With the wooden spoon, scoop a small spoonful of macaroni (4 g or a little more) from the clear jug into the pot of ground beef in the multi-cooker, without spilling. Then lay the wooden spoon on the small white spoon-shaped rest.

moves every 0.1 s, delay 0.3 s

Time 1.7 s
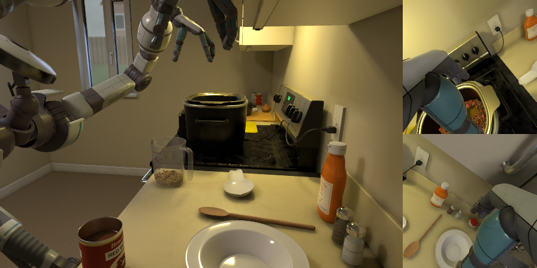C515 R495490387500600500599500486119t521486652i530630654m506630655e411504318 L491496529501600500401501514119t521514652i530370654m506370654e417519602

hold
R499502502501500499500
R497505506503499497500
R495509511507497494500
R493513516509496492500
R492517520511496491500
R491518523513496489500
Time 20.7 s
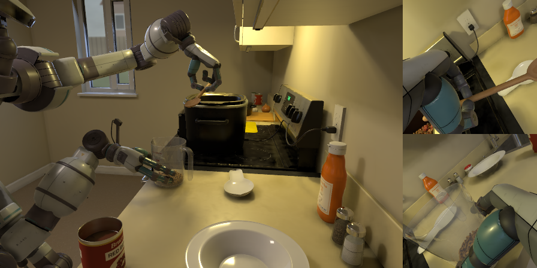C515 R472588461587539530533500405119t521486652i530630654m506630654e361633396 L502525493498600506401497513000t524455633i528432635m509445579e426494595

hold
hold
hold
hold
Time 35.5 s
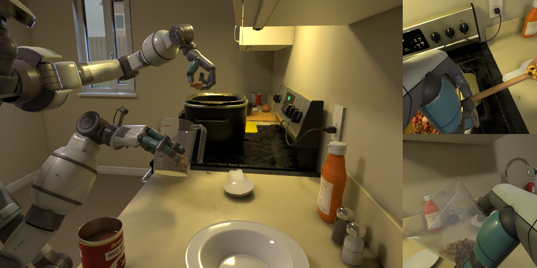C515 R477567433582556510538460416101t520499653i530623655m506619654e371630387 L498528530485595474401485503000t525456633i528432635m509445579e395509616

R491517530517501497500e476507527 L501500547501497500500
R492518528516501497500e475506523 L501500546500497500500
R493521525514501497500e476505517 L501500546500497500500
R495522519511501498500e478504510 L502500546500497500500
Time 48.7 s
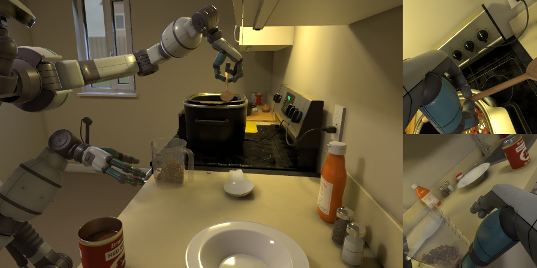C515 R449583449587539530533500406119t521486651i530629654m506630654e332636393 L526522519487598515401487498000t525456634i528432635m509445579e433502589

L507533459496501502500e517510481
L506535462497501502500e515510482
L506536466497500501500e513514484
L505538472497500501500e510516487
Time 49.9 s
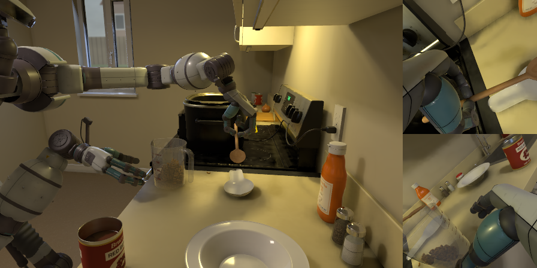C515 R449583449587539531533500406119t521486651i530629654m506630654e333637394 L532568482480598506402480501000t525456634i528432635m509445579e448519573

hold
hold
Le499488502
L500499500e498475503
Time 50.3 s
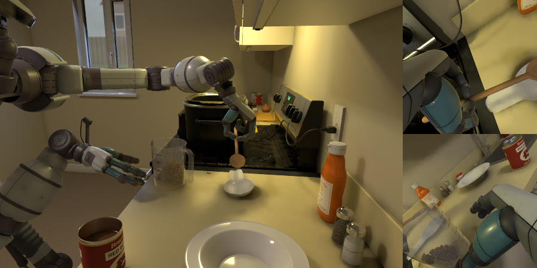C515 R449583449587539531533500406119t521486651i530629654m506630654e333637394 L532569482480598506402480501000t525456634i528432635m509445579e448520573

Le499470500
Le498471500
Le498471499
Le497471499
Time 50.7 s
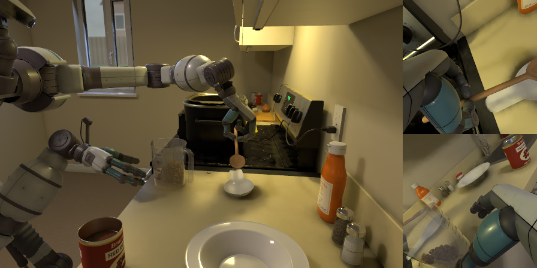C515 R449583449587539531533500406119t521486651i530629654m506630654e333637394 L532569482480598506402480501000t525456634i528432635m509445579e448511573

Le498469496
Re499499499 Le497465495
Le497467493
L500500500e497469492
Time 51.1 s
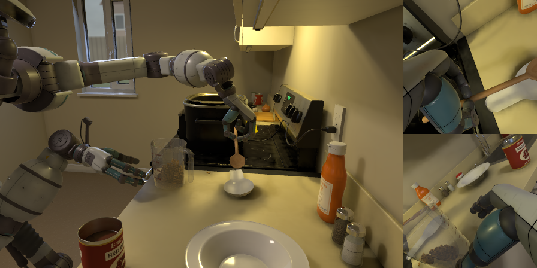C515 R449584449587539531533500406119t521486651i530629654m506630654e333637394 L532569482480598506402480501000t525456634i528432635m509445579e447499572

Le496469492
Le497470489
Le496471489
L500498500500500499500e496470487
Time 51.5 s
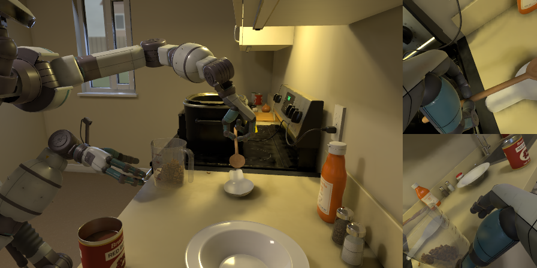C515 R449583449587538531533500406119t521486651i530629654m506630654e332636394 L532569482480598506402480501000t525456634i528432635m509445579e446485568

Le495465483
R500500500 Le495466481
Le496471480
Le495471480
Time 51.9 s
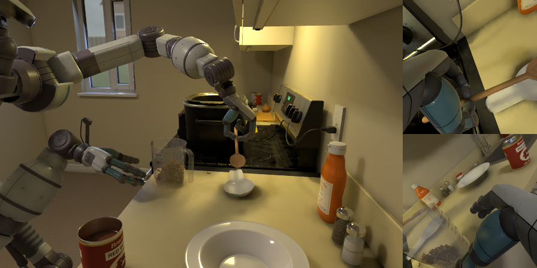C515 R449583449587539531533500406119t522486651i530629654m506630654e332636394 L532569482480598506402480501000t525456634i528432635m509445579e444472562

L500500500e496477482
Le498487489
hold
hold
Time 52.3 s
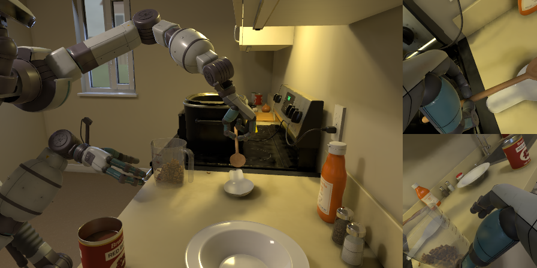C515 R449584449587539531533500406119t521486651i530629654m506630654e333637394 L532569482480598506402480501000t525456634i528432635m509445579e443462556

Lt504484493i504519485
hold
L500499500
hold
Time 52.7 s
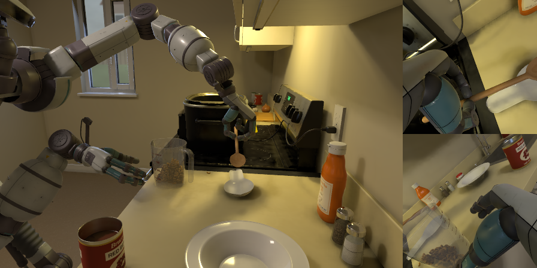C515 R449583449587539531533500406119t521486651i530629654m506630654e332636394 L532569482480598506402480501000t525456634i528432635m509445579e443459553

hold
hold
hold
hold
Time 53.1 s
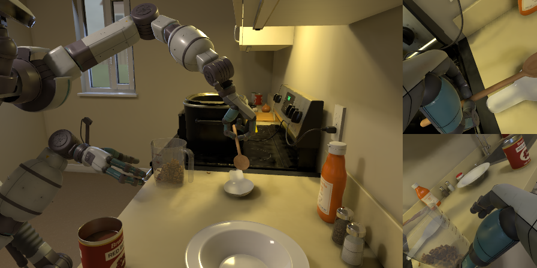C515 R449583449587539531533500406119t521486651i530629654m506630654e333636394 L532569482480598506402480501000t526456634i527432635m509445579e443459553

hold
hold
hold
hold
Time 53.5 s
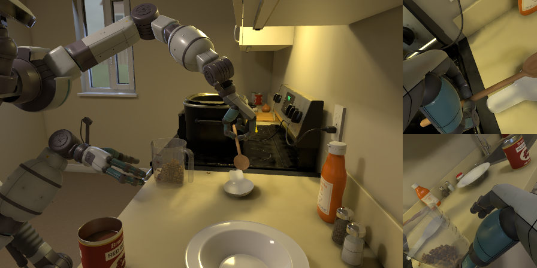C515 R449583449587539531533500406119t521486651i530629654m506630654e333636394 L532569482480598506402480501000t526456634i527432635m509445579e443459553

hold
hold
hold
hold
